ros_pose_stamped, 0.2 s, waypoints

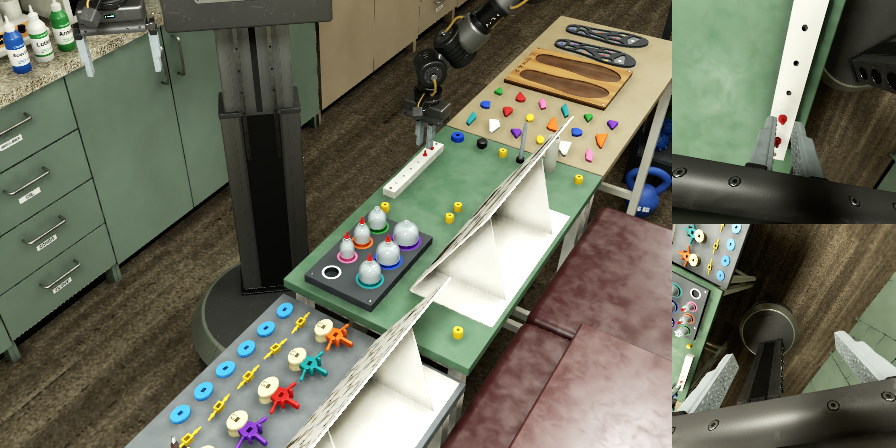R 363 -230 492, 0 0 -100, 0 -100 0, 110. L 58 412 66, 0 0 -100, -67 -74 1, 18. Base. Camera 1623 23 1125, -77 8 -64, 12 99 -2
right_pose: {position: {x: 0.3634, y: -0.2297, z: 0.4921}, orientation: {x: -1.000, y: 0.000, z: 0.000, w: 0.000}}
right_gripper: {position: 0.1100}
left_pose: {position: {x: 0.0583, y: 0.4120, z: 0.0660}, orientation: {x: 0.934, y: -0.358, z: -0.001, w: 0.002}}
left_gripper: {position: 0.0178}
base: {forward: 0.0000, left: 0.0000, turn_left: 0.000}

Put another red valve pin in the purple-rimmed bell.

right_pose: {position: {x: 0.3643, y: -0.2300, z: 0.4918}, orientation: {x: -1.000, y: 0.000, z: 0.000, w: 0.000}}
left_pose: {position: {x: 0.0575, y: 0.4125, z: 0.0630}, orientation: {x: 0.934, y: -0.357, z: 0.000, w: 0.003}}
base: {forward: 0.0000, left: 0.0001, turn_left: 0.000}
